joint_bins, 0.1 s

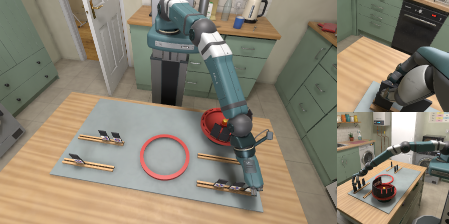R joints -30 83 42 10 39, 739 429 895, 0 44 -90, 100 -1 0, 1, tips 15 37 125, 21 53 126, 4 53 126. Torso joints 764. Base. Camera 1002 129 1479, -69 -7 -72, -15 99 5

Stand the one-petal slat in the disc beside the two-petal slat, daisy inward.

128 122 134 128 128 0 128 129 127 128 128 128 128 129 128 128 128 128 128
